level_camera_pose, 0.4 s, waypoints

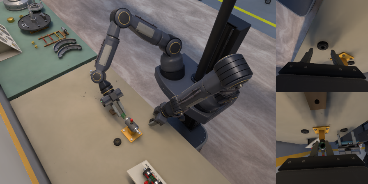R -67 856 530, 53 56 -64, 77 0 64, 22. L 105 914 530, -44 88 17, -36 0 -93, 62. Base. Camera 946, 2 79 62, 100 -2 0
R483714382553556436577500564022 L526728383456588517464500407062 B500500500

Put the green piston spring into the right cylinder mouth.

R484714381553556436577501564016 L526728383456588517465501406062
